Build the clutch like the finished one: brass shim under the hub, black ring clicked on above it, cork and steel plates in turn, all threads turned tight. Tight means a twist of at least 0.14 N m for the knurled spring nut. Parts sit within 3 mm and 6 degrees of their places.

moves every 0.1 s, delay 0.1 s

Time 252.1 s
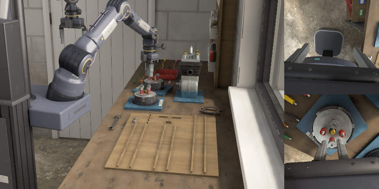C518 R507644775500600500560500420025e470548716 L410596750500600500594500467110e342515718

R499499499500443500500
R499499499500444500500
R499499500500444500500
R499499500500443500500
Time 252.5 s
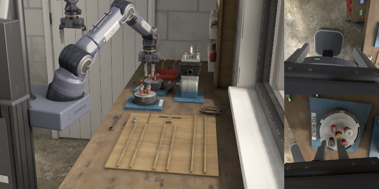C518 R507644775500600500599500490025e475549713 L410596750500600500594500467110e342515718

R499499499500444500500
R499499499500444500500
R499499499500443499500
R499499499500443499500
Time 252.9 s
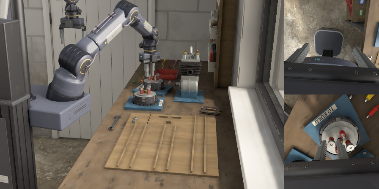C518 R507644775500600500574500567025e480551710 L410596750500600500594500467110e342515718

R499499499500443500500
R499499499499444500500
R499499500500442500500
R498499500500443500500
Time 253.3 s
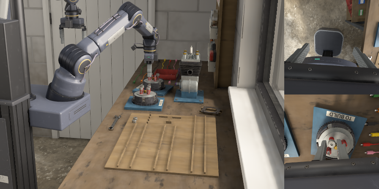C518 R508644775500600500500500600025e484553707 L410596750500600500594500467110e342515718

R499499499500447500500
R499499499500467500500
hold
R498499500500498500500
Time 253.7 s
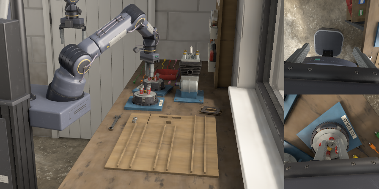C518 R508644775500600500436500577025e487555705 L410596750500600500594500467110e342515718

R498499500500500500475
hold
hold
hold
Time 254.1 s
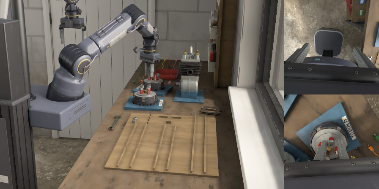C518 R507644775500600500434500575025e487556705 L410596750500600500594500467110e342515718

R499499499
hold
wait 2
R499499499500523499500
R499499499500546499500
